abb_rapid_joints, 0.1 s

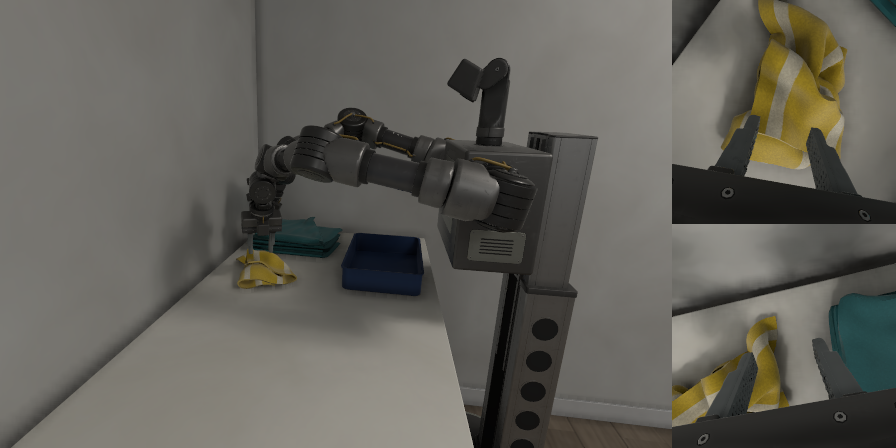R joints 109 14 -127 74 -51 4 -27, 723 -191 116, 42 0 -91, 1 -100 0, 56. L joints 102 -3 -114 59 -55 22 -84, 654 -32 101, 13 -27 -95, -90 -43 0, 48. Torso joints 660. Base. Camera 283 1055 503, 13 -95 -27, -99 -14 3
T_ROB_R: MoveAbsJ [109.2,14.4,-127.0,73.9,-51.4,4.4,-27.4], vmax, fine, tool0;
T_ROB_R: g_MoveTo 56.0;
T_ROB_L: MoveAbsJ [102.0,-3.2,-113.8,59.3,-55.5,21.8,-84.3], vmax, fine, tool0;
T_ROB_L: g_MoveTo 47.9;
Set_torso [660.3];
Set_base [0.0,0.0,0.0];

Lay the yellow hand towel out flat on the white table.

T_ROB_L: MoveAbsJ [100.4,-4.0,-114.4,58.1,-54.5,21.1,-84.6], vmax, fine, tool0;
